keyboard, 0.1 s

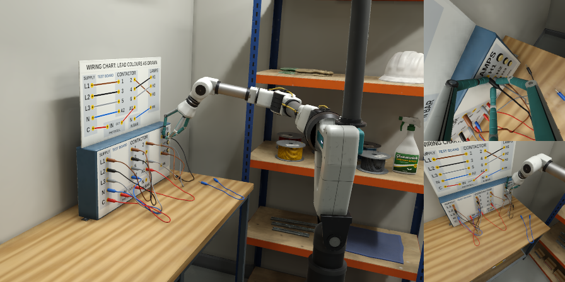R -186 450 1865, -53 82 21, 77 57 -29, 18, tips 0 -21 200, 11 4 196, -12 3 196. Base. Camera 1525, 1 24 97, 100 -5 0

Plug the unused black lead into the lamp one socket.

> d4 f1 s1
